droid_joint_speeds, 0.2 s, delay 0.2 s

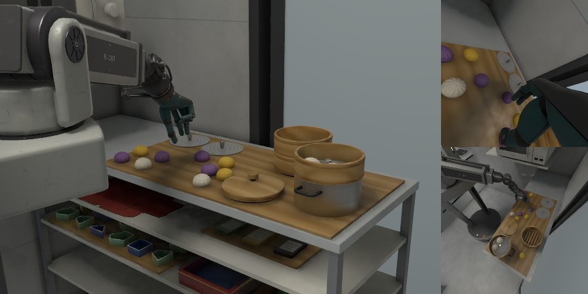R joints -38 76 21 -19 -40 9, 540 341 118, 13 -19 -97, 82 58 0, 57, tips 15 12 122, 24 84 123, 6 84 122, -8 31 78, -18 32 70. Torso joints 697. Base. Camera -195 -826 523, 57 76 -31, 79 -61 -2

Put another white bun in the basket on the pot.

[-0.35, -0.08, 0.037, -0.08, 0.07, 0.10, 0.38, 0.000, 0.000, 0.000, 0.000, 0.000, 0.000, 0.000, 0.000, 0.000, 0.000, 0.000, 0.000, 0.000, 0.000, 0.000, 0.000, 0.000, 0.000, 0.00]
